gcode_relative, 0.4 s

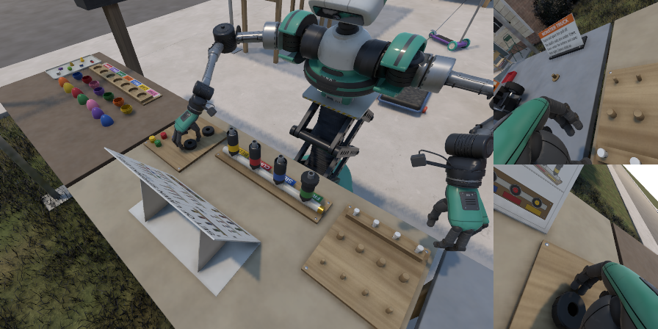R 606 -325 22, -1 -1 -100, 96 -27 -1, 57, tips 15 11 124, 24 84 126, 6 83 126, -10 40 66, -21 39 60. L 479 511 125, -1 0 -100, -76 -65 1, 39, tips 15 -20 125, 24 -73 125, 6 -73 125, -10 -40 66, -21 -39 59. Base. Camera 991 375 699, -48 -48 -73, -67 74 -3

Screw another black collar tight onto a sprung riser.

T1 G91 G1 X-0.6 Y0.0 Z-1.3 A0.0 B0.0 C0.0 S43.9
T1 M100 (thumb) 0.1 4.3 0.0
T1 M100 (index) 0.0 -5.9 0.0
T1 M100 (middle) 0.0 -5.5 0.1
